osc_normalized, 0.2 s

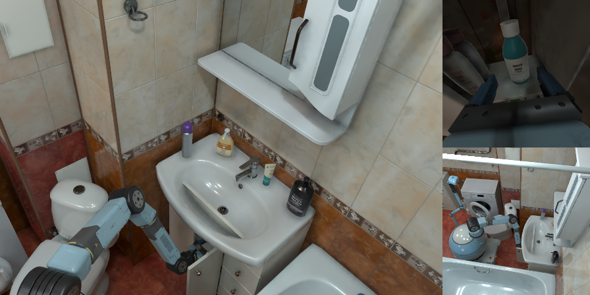R 901 59 77, 96 -5 -28, -5 -100 0, 84. Camera 106 -637 1780, 54 48 -69, 72 -68 9

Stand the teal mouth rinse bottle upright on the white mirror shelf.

[0.154, -0.034, -0.020, 0.001, -0.001, -0.040, -0.79]
